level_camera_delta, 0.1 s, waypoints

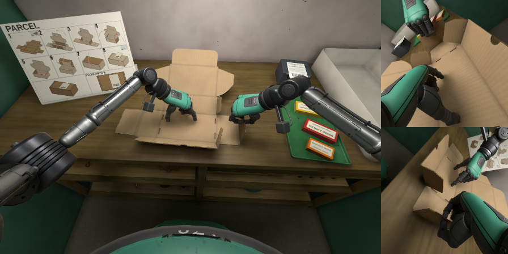R 178 487 367, 14 97 19, -97 9 23, 0, tips 17 33 107, 20 47 106, 6 44 69, -10 40 61, -21 40 55. L -34 526 416, 2 100 2, -100 2 -1, 65, tips 18 9 123, 15 -97 126, 6 -44 75, -10 -40 66, -21 -39 60. Base. Head 3 50. Camera 541, 0 81 58, 100 0 0

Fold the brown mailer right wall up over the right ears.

R501501502499499500500t501507495i502489492m500500497r500500498l500500498 L499513499500500502499t501499500i500502501m500500501r500500500l501501500 B500500501 E502500
